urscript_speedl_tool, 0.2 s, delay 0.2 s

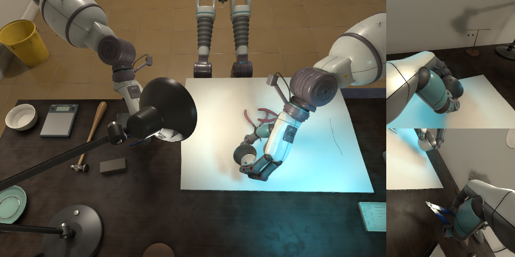R -193 680 374, -16 91 -39, 54 -25 -80, 26, tips 23 25 153, 22 88 155, 9 56 79. L 121 662 283, -56 83 2, 5 1 100, 55, tips 22 -19 153, 30 -94 154, 6 -93 154. Camera 741, -4 87 50, 100 5 0

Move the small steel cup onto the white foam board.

speedl(in_tool([0.000, 0.000, 0.000, 0.00, 0.00, 0.00]), a=5) # right
rq_move(231) # right
set_thumb([0.000, 0.000, 0.000]) # right
set_index([0.000, 0.000, 0.000]) # right
set_middle([0.000, 0.000, 0.000]) # right
speedl(in_tool([-0.047, 0.009, -0.005, -0.12, -0.54, 0.42]), a=5) # left
rq_move(170) # left
set_thumb([0.000, 0.000, 0.000]) # left
set_index([0.000, 0.000, 0.000]) # left
set_middle([0.000, 0.000, 0.000]) # left
